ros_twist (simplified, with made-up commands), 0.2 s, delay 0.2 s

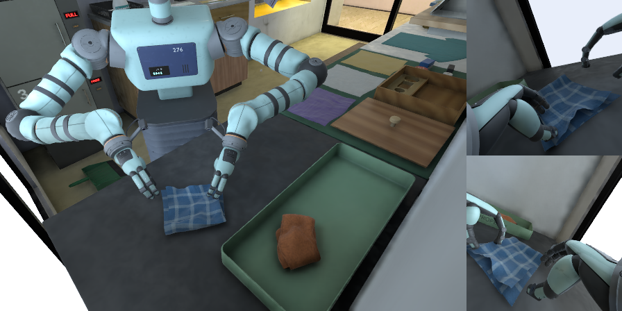R 588 -75 833, 26 42 -87, 93 14 35, 46, tips 12 10 104, 18 69 105, 3 68 106. L 596 68 804, 10 -46 -88, -97 15 -19, 33, tips 9 -16 104, 18 -61 105, 3 -61 105. Base. Camera 1064 33 1310, -75 15 -65, 21 98 -1

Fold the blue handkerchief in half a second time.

right_twist: {linear: {x: -0.013, y: 0.017, z: -0.030}, angular: {x: 0.04, y: -0.20, z: -0.15}}
right_gripper: {position: 0.046}
right_thumb: {thumb_x: 0.000, thumb_y: 0.000, thumb_z: 0.000}
right_index: {index_x: 0.000, index_y: 0.000, index_z: 0.000}
right_middle: {middle_x: 0.000, middle_y: 0.000, middle_z: 0.000}
left_twist: {linear: {x: -0.013, y: 0.040, z: 0.001}, angular: {x: -0.05, y: -0.34, z: 0.09}}
left_gripper: {position: 0.031}
left_thumb: {thumb_x: 0.000, thumb_y: 0.000, thumb_z: 0.000}
left_index: {index_x: 0.000, index_y: 0.000, index_z: 0.000}
left_middle: {middle_x: 0.000, middle_y: 0.000, middle_z: 0.000}
cmd_vel: {linear: {x: 0.000, y: 0.000}, angular: {z: 0.00}}
